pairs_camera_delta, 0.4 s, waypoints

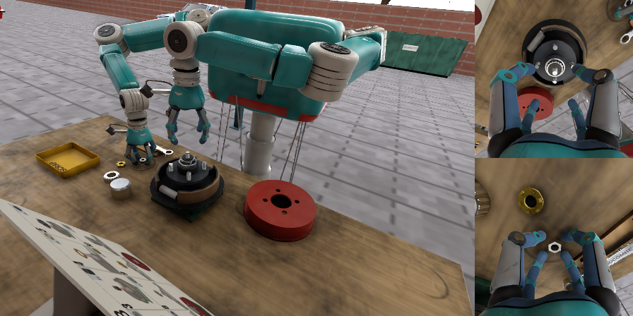R -332 5 839, -9 85 53, 63 -36 69, 37, tips 0 -26 123, 25 0 123, 0 25 123, -24 0 123. L -124 -61 603, -9 84 53, -85 -34 40, 75, tips 0 44 123, 45 0 123, 0 -45 123, -44 0 123. Base. Camera 488, 9 -85 -53

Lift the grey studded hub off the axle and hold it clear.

R: position x=+0 y=+2 z=+2 rotation rx=+0.1 ry=+0.1 rz=+0.0 grip=-9 thumb thumb_x=+0 thumb_y=+2 thumb_z=+0 index index_x=-1 index_y=+0 index_z=+0 middle middle_x=+0 middle_y=+0 middle_z=+0 ring ring_x=+0 ring_y=+0 ring_z=+0 | L: position x=-5 y=+33 z=+23 grip=+1 thumb thumb_x=+0 thumb_y=+0 thumb_z=+0 index index_x=-1 index_y=+0 index_z=+0 middle middle_x=+0 middle_y=+0 middle_z=+0 ring ring_x=+0 ring_y=+0 ring_z=+0 | base forward=+0 left=+0 turn_left=+0.0
